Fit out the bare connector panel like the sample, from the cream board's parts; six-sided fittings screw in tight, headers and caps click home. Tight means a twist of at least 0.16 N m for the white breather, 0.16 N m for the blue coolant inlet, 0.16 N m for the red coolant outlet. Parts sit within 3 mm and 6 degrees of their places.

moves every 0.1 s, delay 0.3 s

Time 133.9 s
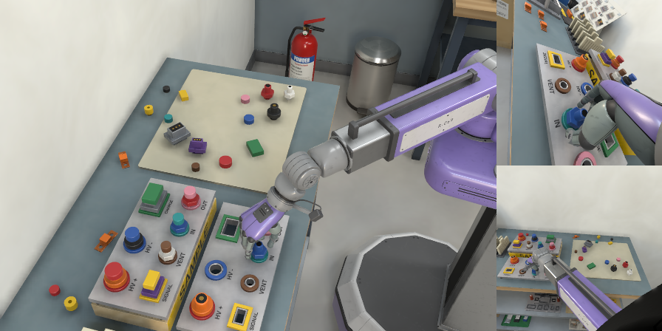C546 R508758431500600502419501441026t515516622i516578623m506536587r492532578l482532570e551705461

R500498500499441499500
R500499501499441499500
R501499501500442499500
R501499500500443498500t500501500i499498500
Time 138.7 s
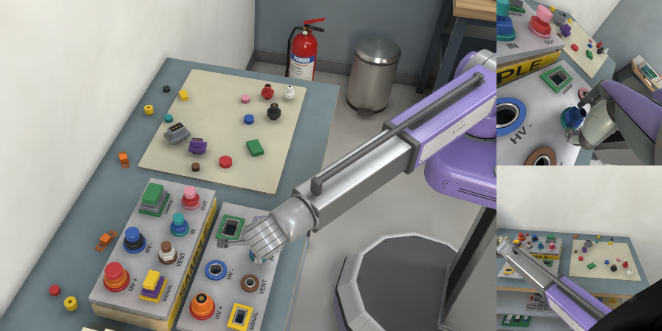C546 R509758431500600500509500600025t515517622i515578623m507534582r492530574l482531565e530706419

R501499501500451501500
R501499501500445500500
R501499501500442500500
R500499501499442501500
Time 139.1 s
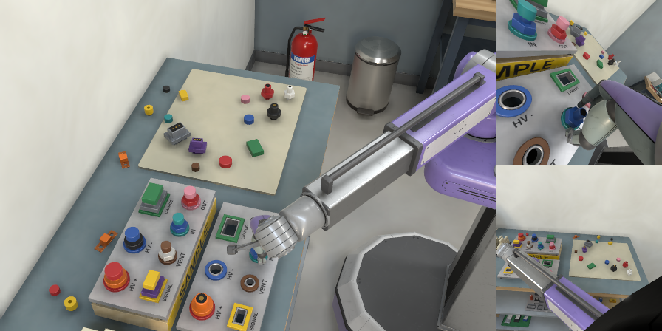C546 R508758431500600500472500596025t515517622i515578623m506536586r492531578l482532570e542706423

R500499501499442501500
R500498501499442501500
R500498500499442501500
R500498501499443501500
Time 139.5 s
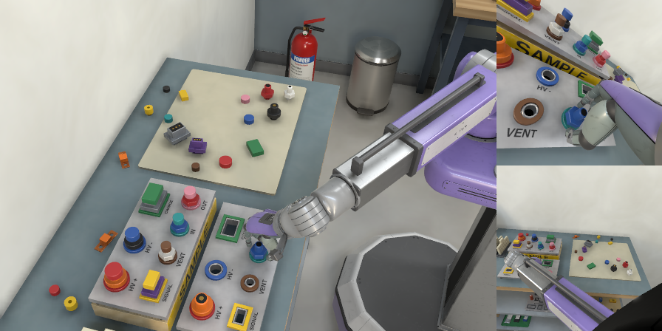C546 R508758431501600500416500554025t515517622i515578623m506536586r492531579l482532570e553706435

R500499501499443501500
R500499501499444500500
R500498500499443500500
R500498500498442500500
